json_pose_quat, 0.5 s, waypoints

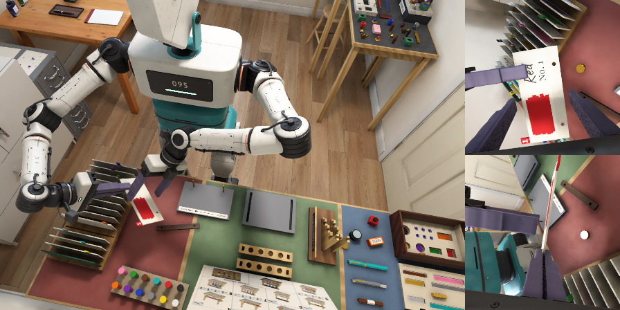R 415 -135 193, -52 56 -64, 44 -47 -77, 2. L 427 -67 194, 43 -48 -77, -52 57 -64, 93. Base. Camera 743 226 1032, -53 -4 -85, -16 99 5
{"right": {"position": [0.415, -0.135, 0.193], "rotation": [0.394, -0.844, -0.330, 0.153], "gripper": 0.002}, "left": {"position": [0.427, -0.067, 0.194], "rotation": [0.122, -0.338, 0.878, -0.318], "gripper": 0.093}, "base": [0.000, 0.000, 0.000]}

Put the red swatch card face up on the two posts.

{"right": {"position": [0.415, -0.135, 0.192], "rotation": [0.396, -0.844, -0.330, 0.151], "gripper": 0.000}, "left": {"position": [0.434, -0.074, 0.182], "rotation": [0.121, -0.344, 0.874, -0.322]}}
